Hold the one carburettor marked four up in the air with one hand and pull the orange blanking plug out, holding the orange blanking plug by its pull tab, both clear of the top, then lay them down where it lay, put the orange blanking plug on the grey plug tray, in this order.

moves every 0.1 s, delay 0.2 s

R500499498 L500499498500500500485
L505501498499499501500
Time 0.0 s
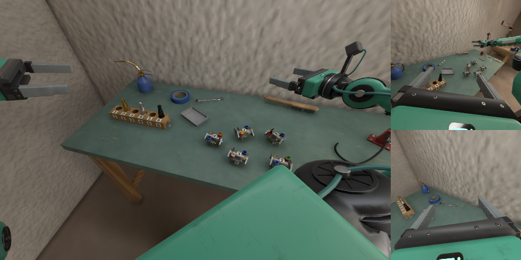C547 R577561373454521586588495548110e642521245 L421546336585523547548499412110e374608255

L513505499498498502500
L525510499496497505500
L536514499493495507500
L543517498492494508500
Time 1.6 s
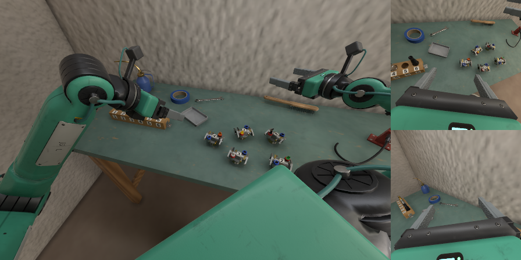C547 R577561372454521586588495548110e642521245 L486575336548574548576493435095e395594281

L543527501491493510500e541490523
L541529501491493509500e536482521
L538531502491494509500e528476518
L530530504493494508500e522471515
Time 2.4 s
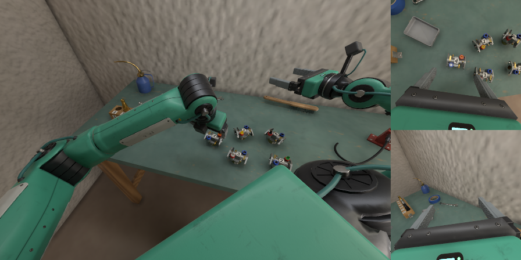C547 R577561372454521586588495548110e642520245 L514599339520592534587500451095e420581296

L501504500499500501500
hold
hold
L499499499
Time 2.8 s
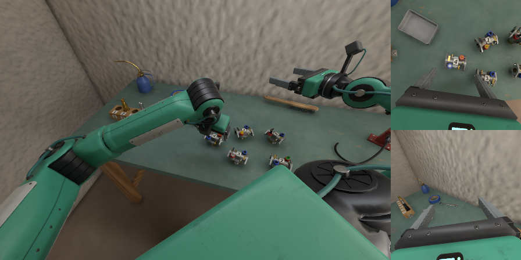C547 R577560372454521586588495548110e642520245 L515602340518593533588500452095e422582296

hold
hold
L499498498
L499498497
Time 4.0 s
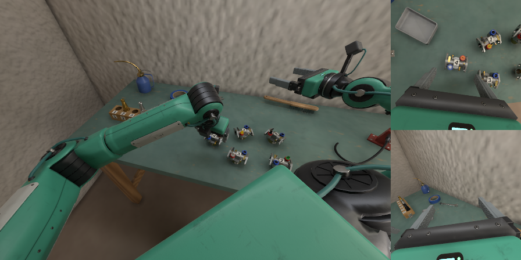C547 R577560372454521586588495548110e642521245 L515608342517593532588500452095e422584296

L504523507
L503517506
L502513504
L501507502
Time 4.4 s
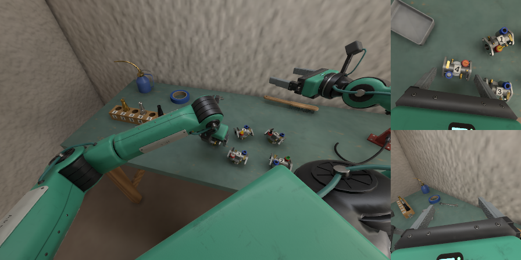C547 R577561372454521586588495548110e642521245 L517619345517593533588501453095e423588295

R499499498500499500460 L500503500500500499460
R495499497499497499460 L500500499500500499460
R492500496496494498460 L500500499500500500460
R487500495494491497460 L500499499500500500460
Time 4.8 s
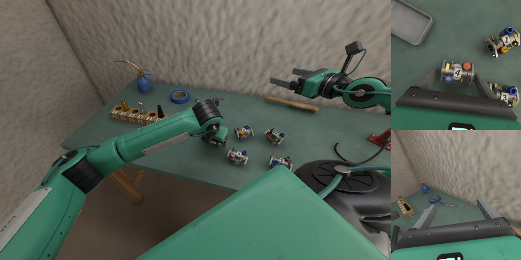C547 R577561372453521586587495549091e642522245 L518621346518593533588500453083e424589294

R482501494493488496460 L500499499500500500490
R477501493492485495468 L500499499500500500490
R474500491491484495500 L499498499500500500490
R471500490491483495500 L499490499
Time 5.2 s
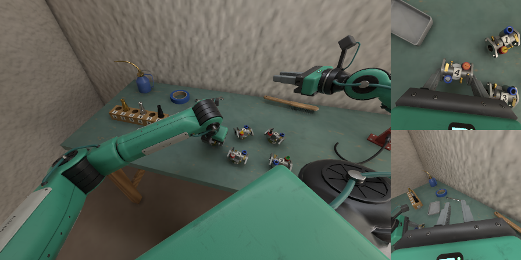C547 R569562370441533574577496563013e648540249 L518621346518593533588500453070e424589295

R469501489492483495500 L498479499
R464501488493483495500 L498469500498497496500
R460502488494483495500e501507544 L496464502496493493500e501495502
R453505488496482495500 L493464505495489490500
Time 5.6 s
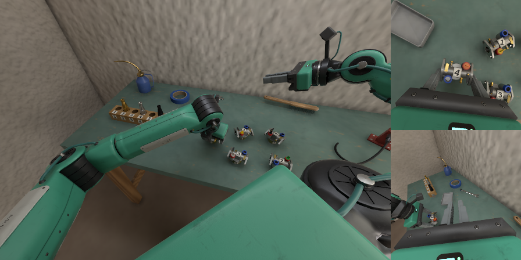C547 R559562367430544556562500578013e650545258 L517616346518593533588499453070e424587295

R448507489497482496500 L491466507494488488500
R447511490497482497500 L488468510494487487500
R450514492497483498500 L485470511494488488500
R459515494497485498500 L486475511495490490500
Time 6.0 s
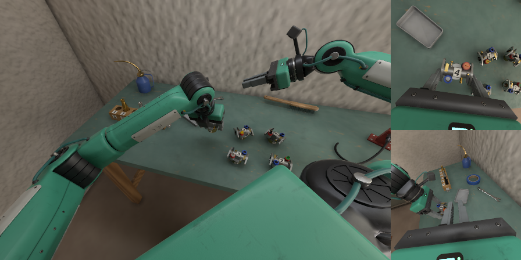C547 R536566363420552531537502593013e648548284 L514600350529592528593479471070e422586295

R469513496497487498500 L488481509495491492500
R480510497498490498500 L490486507497493494500
R488506497498494499500 L492490505498495495500
R494502498 L496494501
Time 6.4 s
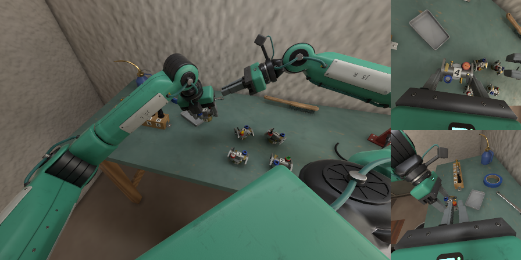C547 R522572361418555512519506598013e643552302 L509592354536589526593466485070e420585294

R498500498500499500500 L499497499
hold
hold
hold
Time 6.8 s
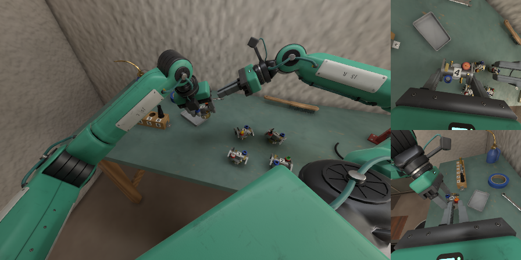C547 R521573361418556510516506598013e642553304 L508591355538589526592464487070e419585294

hold
R499498498 L500498498
R499497497 L501498498
hold
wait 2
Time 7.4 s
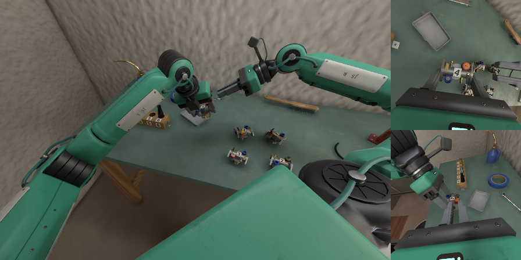C547 R521572361418556510516506598013e642553304 L508591355538589526592464487070e419585294

R493503499
R486507500500501500500
R481510501
R481510501500501500500
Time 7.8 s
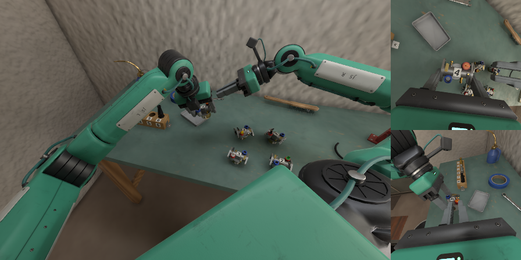C547 R519574361418556510516506598013e642553305 L508591355538589526592464487070e419585295

R484509501
R487507500
R489506500
R490505499
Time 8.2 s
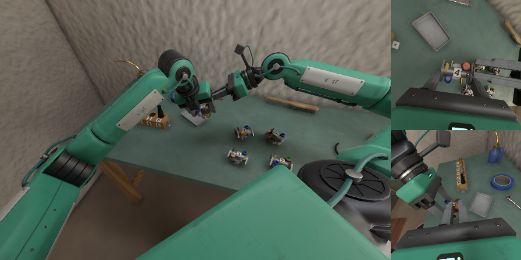C547 R511578362418556511517507598013e638556313 L508591355538589526592464487070e420585294

R494503500
R497501499
hold
hold
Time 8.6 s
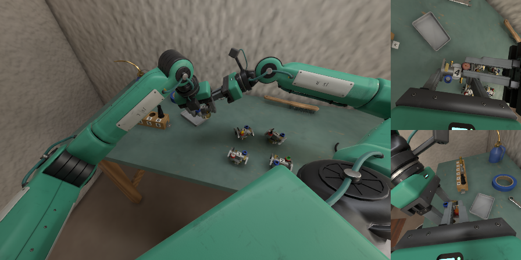C547 R508580362418556511517507598013e637557315 L508591355538589526592464487070e420585294

R500499498500500500487
hold
hold
R499499498
R499498498
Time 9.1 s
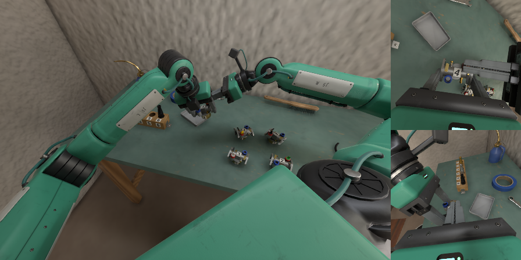C547 R509580363418556511518507598001e637557315 L508591355538589526592464487070e420585294

R498495499
R497491499
R496488499
R496486499
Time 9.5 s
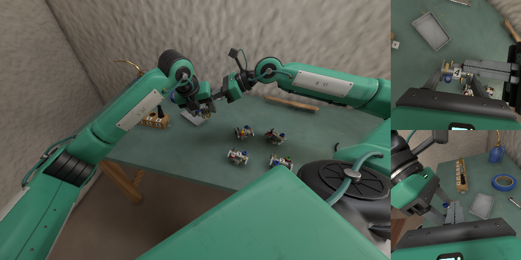C547 R508580363418556511517507598000e636557316 L508590355538589526592464487070e419585294

R500483499
R506482499
R515480497
R520480496
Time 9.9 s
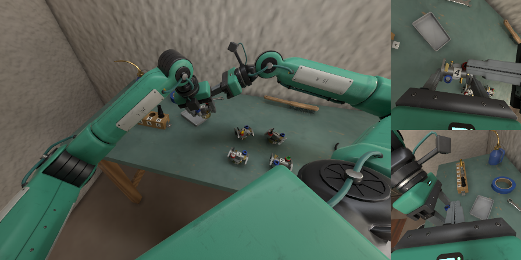C547 R508575363418556511517507598000e636557316 L508591355538589526592464487070e420585294

R519483496
R514488497
R507493498
hold
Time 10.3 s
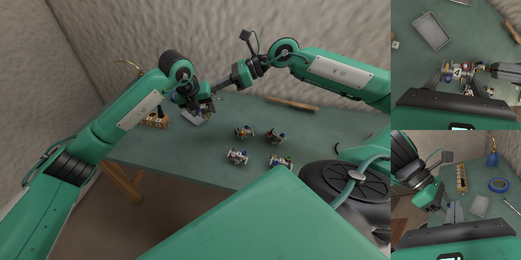C547 R515567362418556511517507598000e640554310 L508591355538589526592464487070e419585295

hold
hold
R507496499500501498500 L503502495502502502500
R514494500500502496500 L507507491503505505500
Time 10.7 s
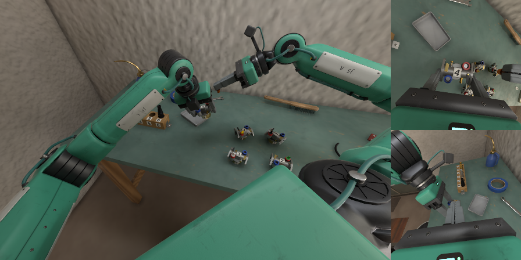C547 R517566362418556511517507598000e640554309 L508591355538589526592464487070e419585294

R521498508500503494500 L512513487504508508500
R523506516500503492500 L514518486505510510500
R519517524500504491500 L514523486506511511500
R512523527500504491500 L513526486507512511500
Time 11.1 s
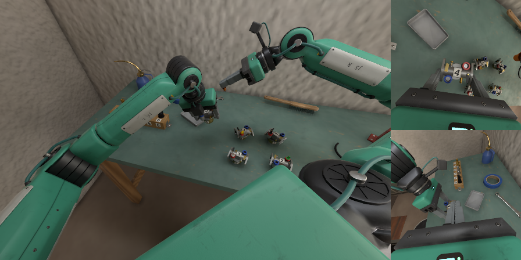C547 R525567366423562513521506598000e641553307 L512597351531591527594475476070e421585295

R506523524500504492500 L511528488507512511500
R503519519500503493500 L508529491506512511500e508505500
R502514513500502494500 L505527494505510509500
R501510509500502496500 L502524496504506506500
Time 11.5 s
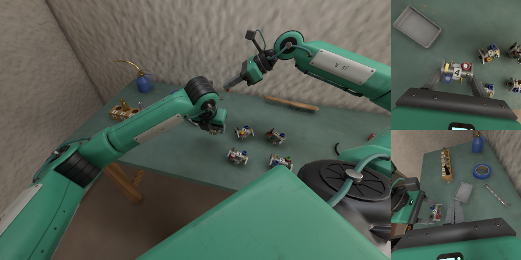C547 R528575375430570517526504596000e639554310 L517607347522593531591491460070e423585295

R500504504 L501520497502503503500
L500516497
L500512498
L499509499
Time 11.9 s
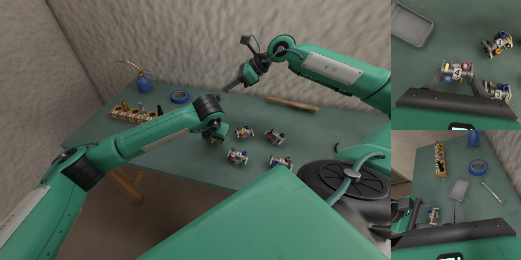C547 R529579379434573518528503596000e638556314 L518618346518593533588500452070e424588294

L499505499
hold
hold
L500499499500500500525
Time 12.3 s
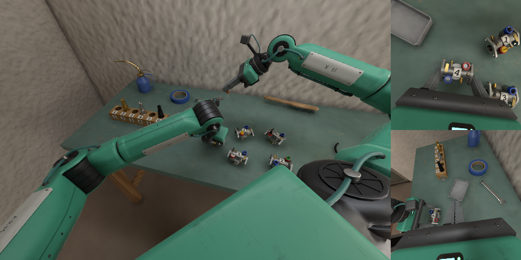C547 R529579379434573518528503596000e638556314 L518621346518593533588500453070e424590294

hold
hold
hold
R499500499 L500498498
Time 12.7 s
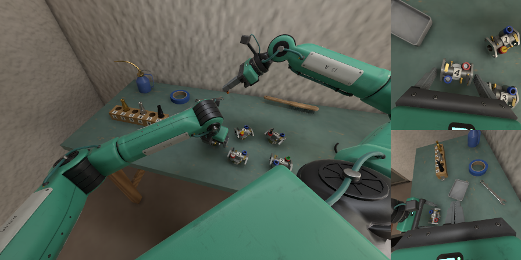C547 R529579379434573518528503596000e638556314 L518621346518593533588500453095e424590294

R493502501500503498500 L498490495
R486505502500506495500 L496481492
R478509504499509493500 L492470489
R472514506498512491500 L488463486
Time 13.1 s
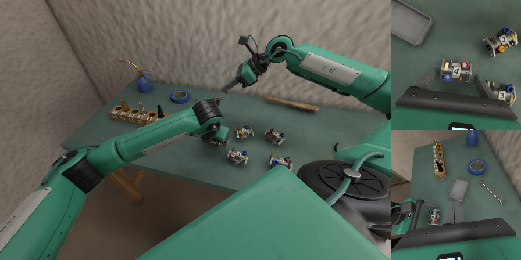C547 R526580380437575520532502595000e635557317 L517618345518593533588500453095e423588294

R468517508498514489500e466516543 L482458484503502497500
R466518508498515489500 L476458484506504495500
R466518508499515489500 L470460484506505494500
R467520507498515489500 L469463485506505494500e466500488
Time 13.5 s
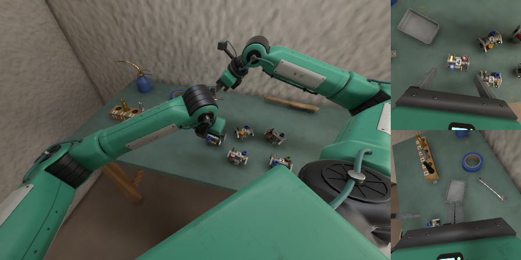C547 R514588383453584528550500587000e622564333 L510601339522590536587499450095e415583294

R470523506498515489500 L472469488506504494500
R474525505498514489500 L477476490505504495500
R481524504499512490500 L483482492503503497500
R488522502499510492500 L488487494502502498500
